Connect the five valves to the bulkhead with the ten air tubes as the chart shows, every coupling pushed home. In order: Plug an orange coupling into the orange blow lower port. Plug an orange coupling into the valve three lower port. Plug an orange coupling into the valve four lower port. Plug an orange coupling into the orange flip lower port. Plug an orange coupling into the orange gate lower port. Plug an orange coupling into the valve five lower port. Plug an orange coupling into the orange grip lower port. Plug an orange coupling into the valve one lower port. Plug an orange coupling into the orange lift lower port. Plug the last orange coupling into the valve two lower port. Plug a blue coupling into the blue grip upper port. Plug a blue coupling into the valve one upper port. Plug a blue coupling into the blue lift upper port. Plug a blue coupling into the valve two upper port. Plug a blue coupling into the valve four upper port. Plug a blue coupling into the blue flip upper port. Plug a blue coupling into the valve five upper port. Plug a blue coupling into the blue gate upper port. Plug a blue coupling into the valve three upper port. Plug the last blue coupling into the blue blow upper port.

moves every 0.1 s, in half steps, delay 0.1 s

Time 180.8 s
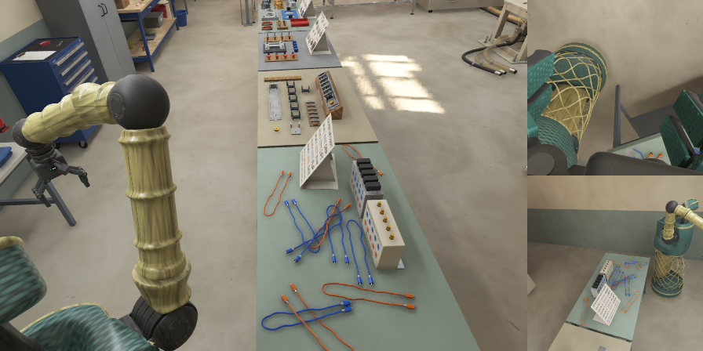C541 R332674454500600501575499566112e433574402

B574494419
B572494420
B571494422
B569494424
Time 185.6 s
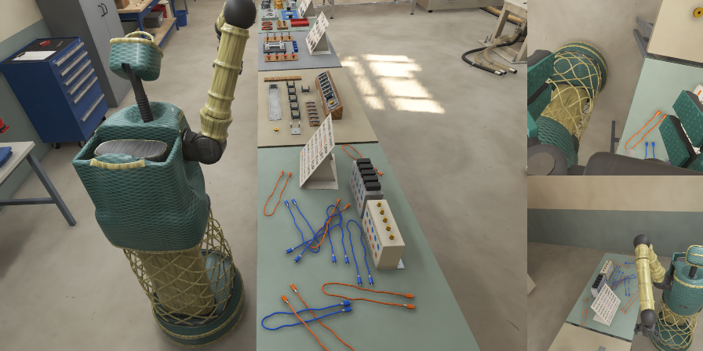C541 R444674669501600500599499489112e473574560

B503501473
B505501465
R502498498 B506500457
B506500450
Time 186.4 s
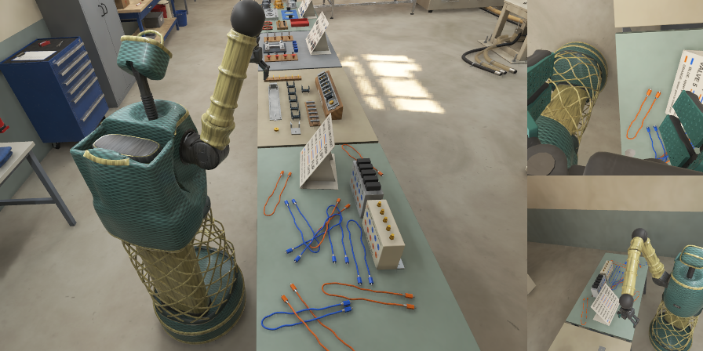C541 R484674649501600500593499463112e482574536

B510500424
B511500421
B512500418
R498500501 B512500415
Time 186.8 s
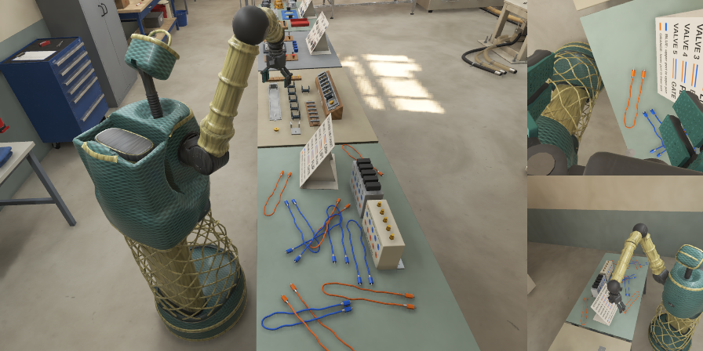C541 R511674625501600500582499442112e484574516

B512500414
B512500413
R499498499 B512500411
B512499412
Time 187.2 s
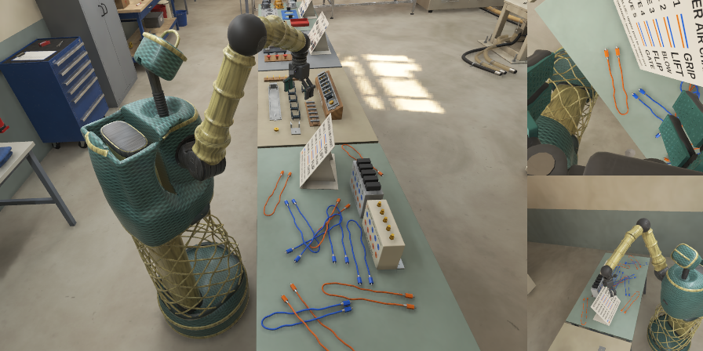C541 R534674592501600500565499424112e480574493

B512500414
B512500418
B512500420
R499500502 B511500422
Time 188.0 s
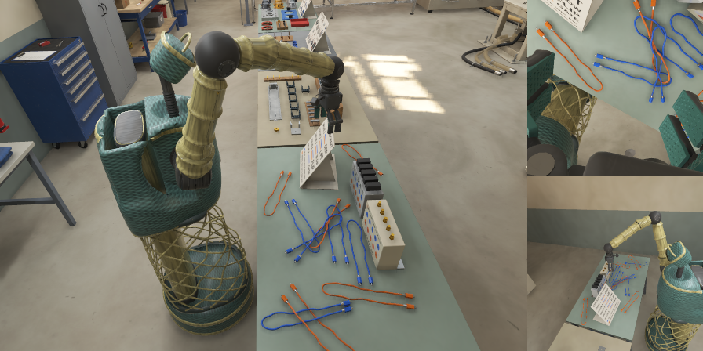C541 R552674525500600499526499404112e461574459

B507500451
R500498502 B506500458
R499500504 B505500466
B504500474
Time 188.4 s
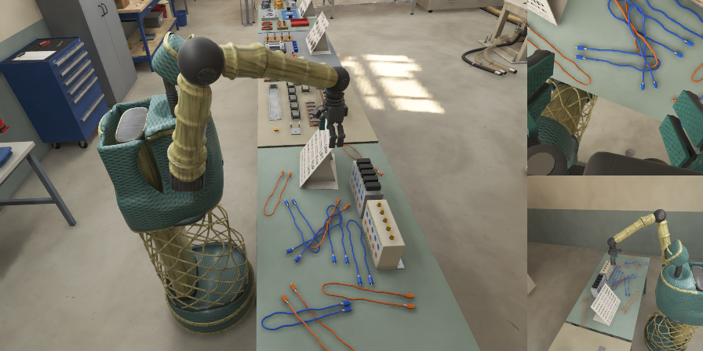C541 R552674505500600499514499401112e453574451

R500500504 B503500482
B502500490
R500500504
hold
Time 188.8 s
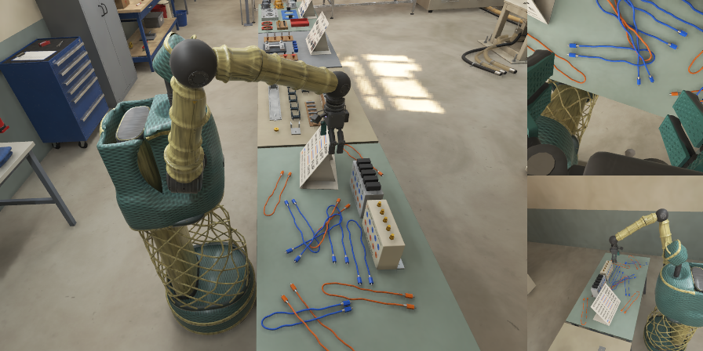C541 R551674500500600499510499400112e451574449

hold
R500498500
hold
hold
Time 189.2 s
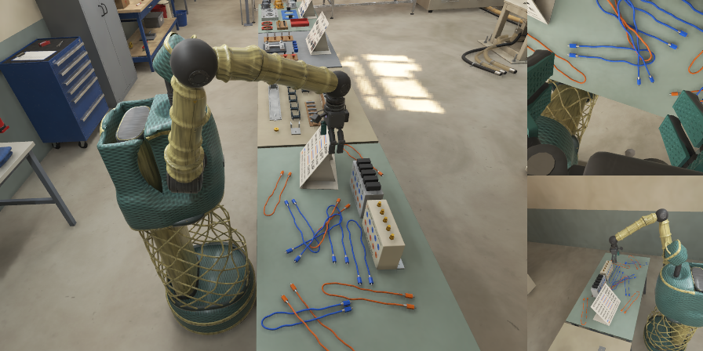C541 R551674500500600499510499401112e451574449

hold
R500494502
R500486500e500486500
R500474500e500472500
R498462502e500462500
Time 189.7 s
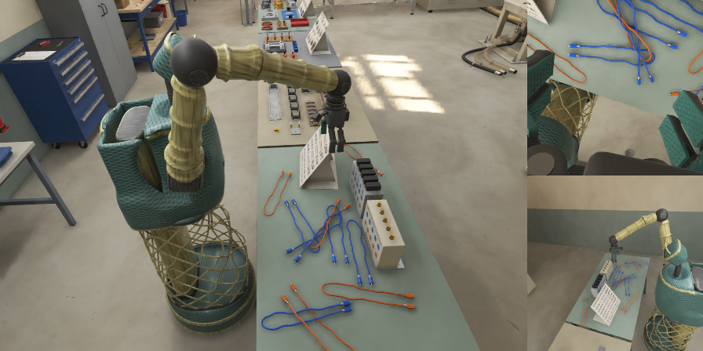C541 R551672500500600499510499401112e451571449

R498454502e498458500
R500448500e496456500
R500452498e498458500
R500458500e500460500
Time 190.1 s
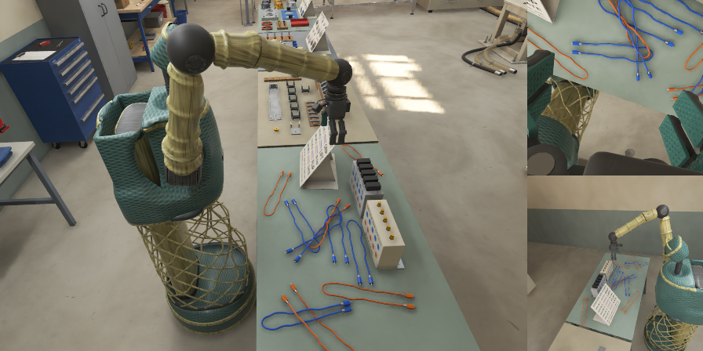C541 R551661500500600499510499401112e450562449

R500460502e500460500
R500458502e500460500
R498462500e500460500
R498460500e500460500
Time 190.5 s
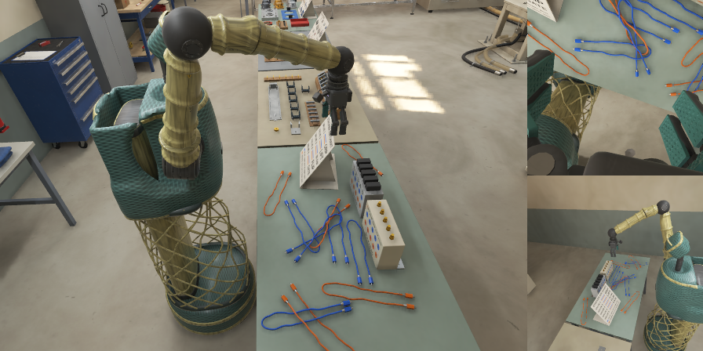C541 R551652500500600499510499401112e450553449

R500462500e502460500
R500460502e502460500
R500460502e502460500
R500458500e500458500
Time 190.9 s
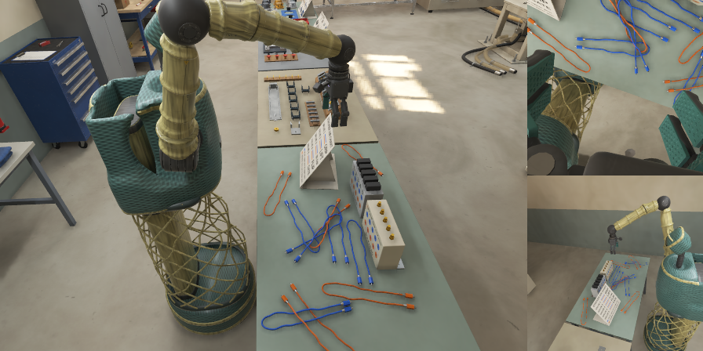C541 R551644500500600499510499401112e450545449

R500458500e500458500
R500458500e500458500
R500460502e500458500
R500462502e502458500
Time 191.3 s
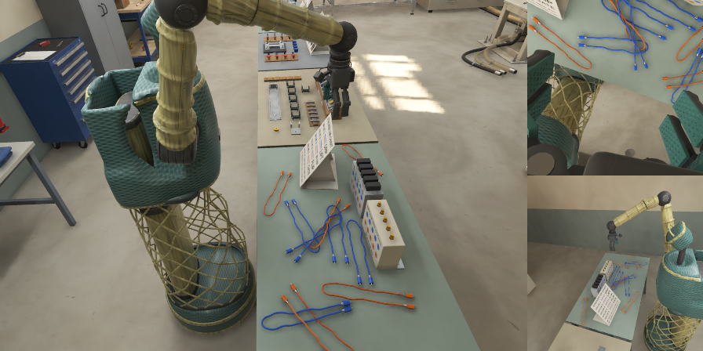C541 R551635500500600499510499401112e450535449

R498470502e504460500
R498480500e504472500
R500492500
hold
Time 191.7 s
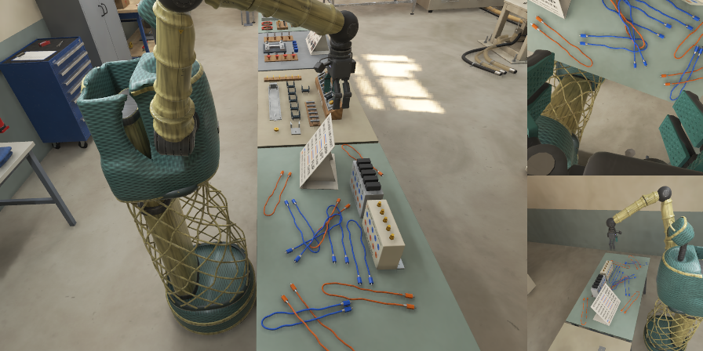C541 R551629500500600499510499401112e451529449

hold
hold
hold
R500512498500496500460
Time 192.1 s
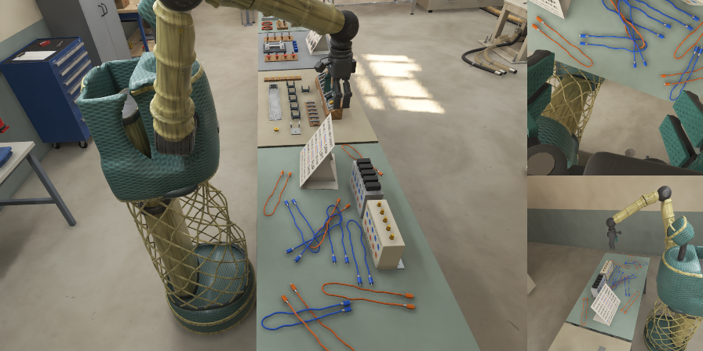C541 R551629500500600499510499401112e451530449

R500532494500492500460
R501562486500486502460
R501586480500480502460
R501608478500474502460e556530469
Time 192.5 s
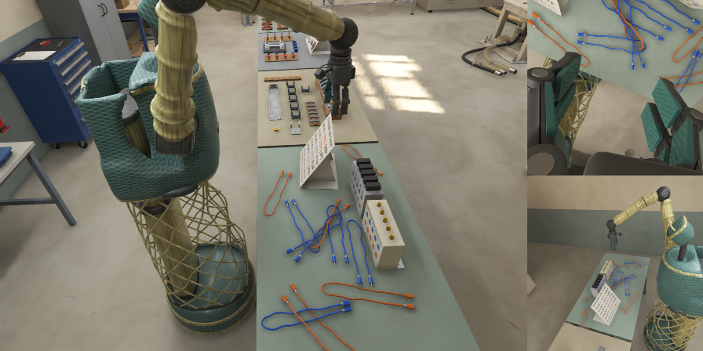C541 R551639498499600499518499402065e457532446

R501620476498470502474e564536467
R501626472498468502500
R499626472500468504500
R499626474500470504500
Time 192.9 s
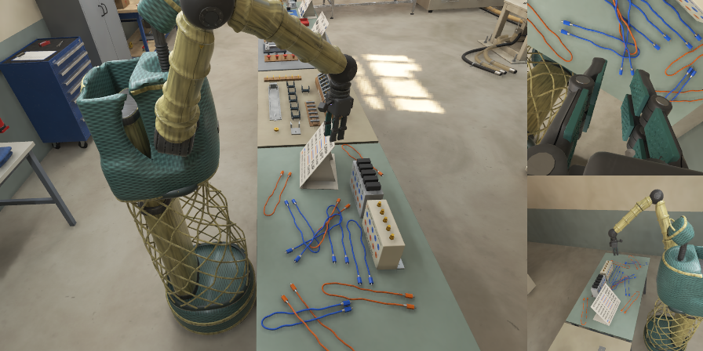C541 R552666492497600498540499408028e472541440

R499626474498470502500e573548490
R499628474498468500500e575552492
R499628472498468500500e574554496
R501626470498470502500e576556504
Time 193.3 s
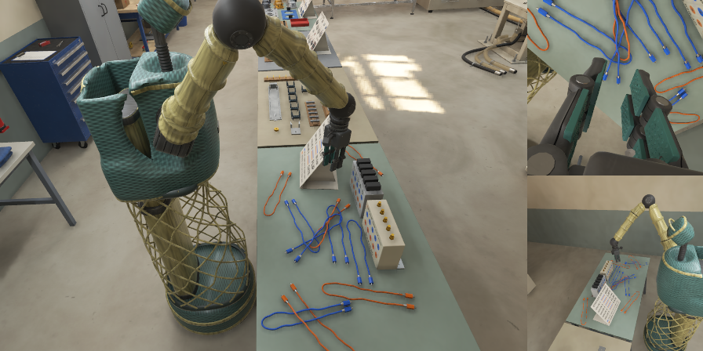C541 R552693486495600496561500420028e488552438

R501626472498470502500e578562510
R501624474496470500500e575564514
R499624472496470500500e575566518
R501612474498472500500e567562521
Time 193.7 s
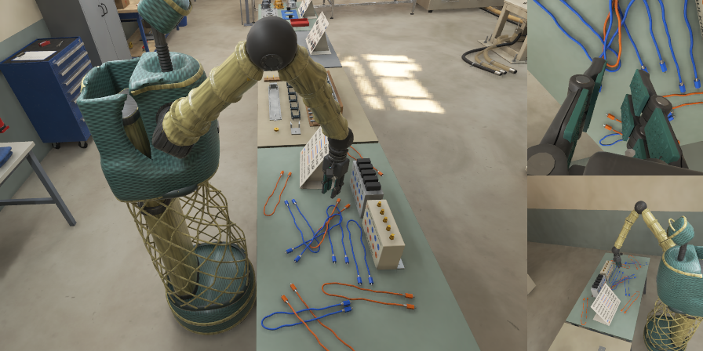C541 R552721480495600493577500436028e505567440

R501596478498476500500e557556523
R499570484498482500500e541542518
R500540492498488498500e525524513
R500516498e512510509
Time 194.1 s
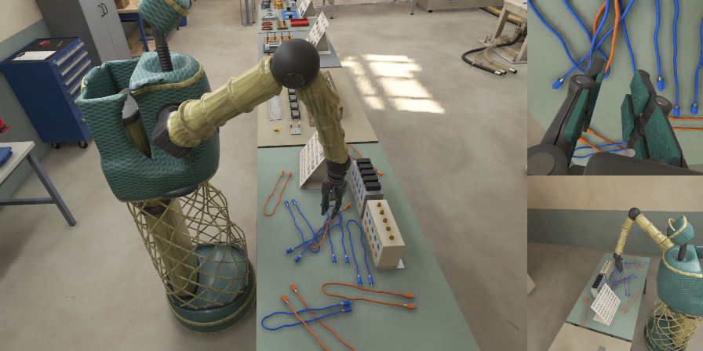C541 R552740475495599491586500450028e515577443

Re504502506
hold
hold
R498508496498500502490
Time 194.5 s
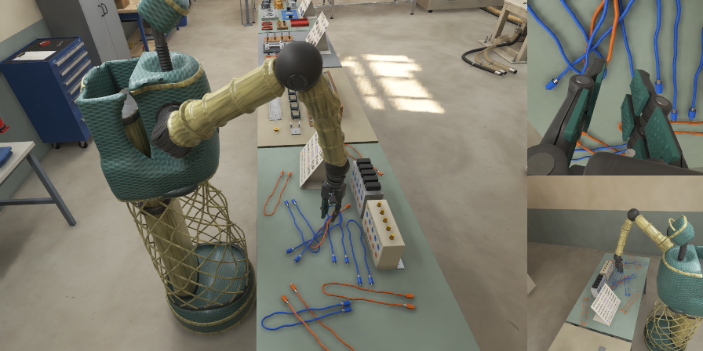C541 R552741475496599491587499451028e515577444

R492520494496500504500
R487536487492498506500
R481550483488498507500
R477564481486498507500
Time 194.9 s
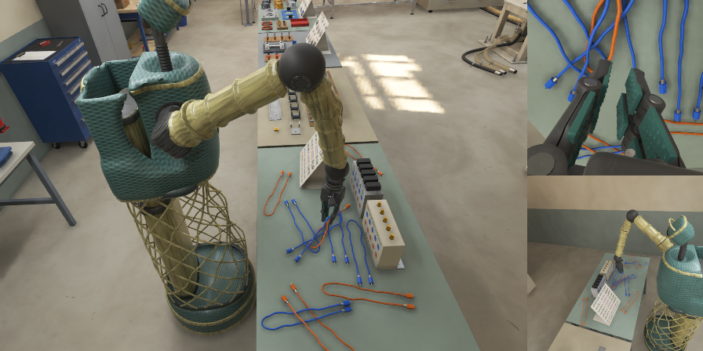C541 R550747473493599486587500452018e520582450

R479572483486498505500
R485572485490500503500
R489566487494500504500e534554532
R493558490e527548519
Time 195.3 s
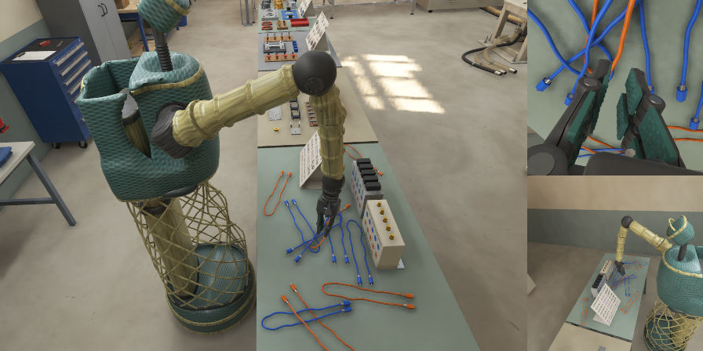C541 R547763470489597478588499452018e530593461

R496550494e523542519
R498538498e517532517
R496526500e511522513
R498516498e508512508
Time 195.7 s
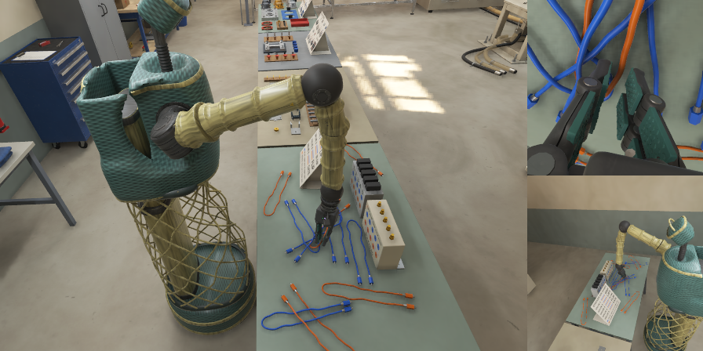C541 R546773468488597477588500452018e534601464

R498508496e504506504
Re502502502
hold
hold
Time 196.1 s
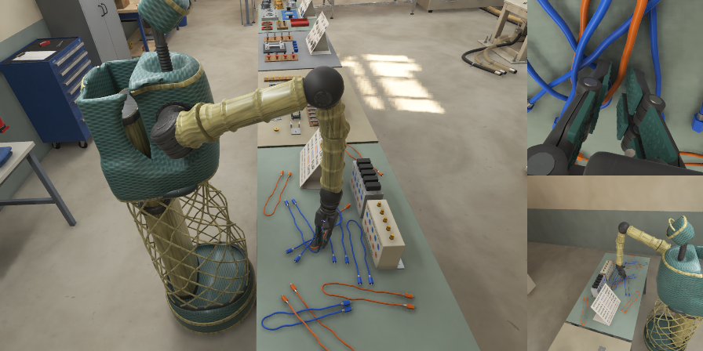C541 R546775468488597477588500452018e534602464

hold
hold
R500500502500500500482
hold
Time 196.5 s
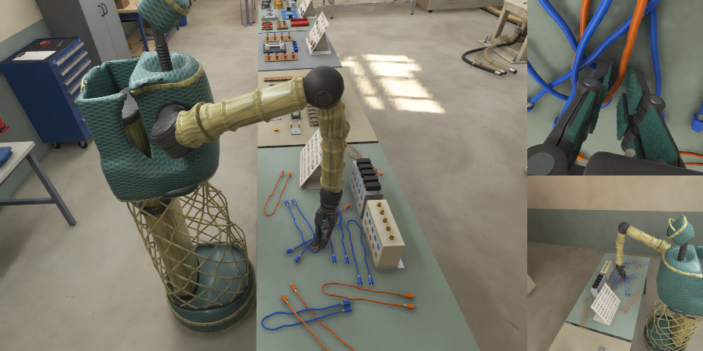C541 R546775468488597477588499452018e534602465

hold
hold
hold
hold
R500492500
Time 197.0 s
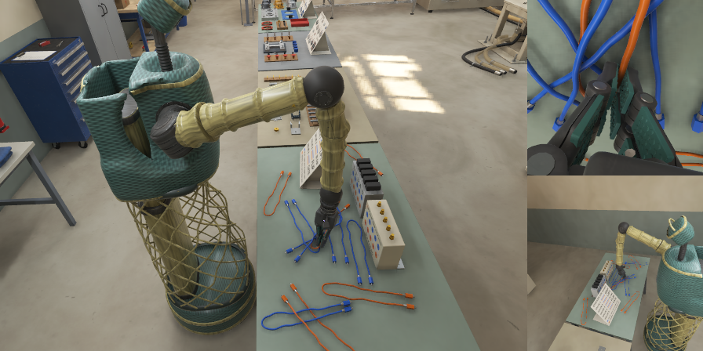C541 R546775468488597477588500452006e534602465

R500484500
R498470498
R496454498e479462481
R496438496e469448470
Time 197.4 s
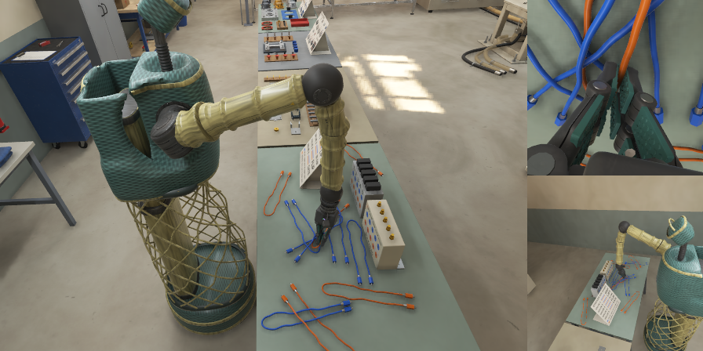C541 R545770468488597477588499452006e531596463

R496426496e462440464
R496420496e456436462
R496420496e454438464
R496418494e450438461
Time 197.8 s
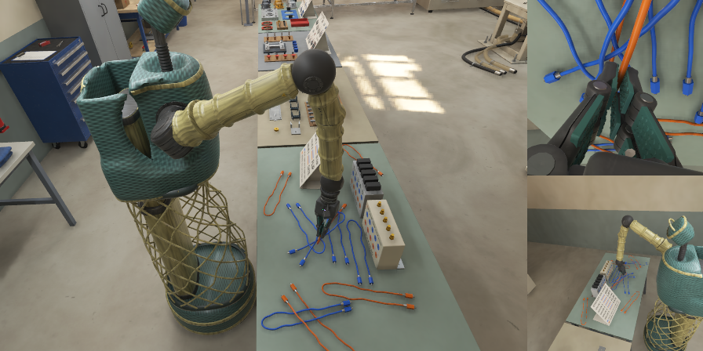C541 R545754467489597477588499452006e522582455

R498414494e446438459
R496410496e440438459
R496406496e436438461
R498404498e434442461
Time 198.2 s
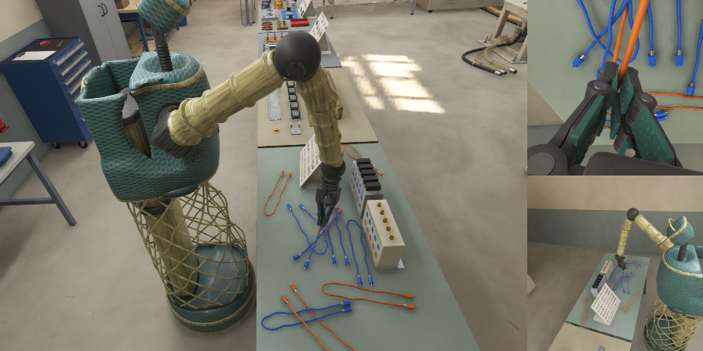C541 R544735465489597477588499452006e509568447

R498402498e432444463
R498404496e430448464
R498402496e430452466
R498402496e429456470
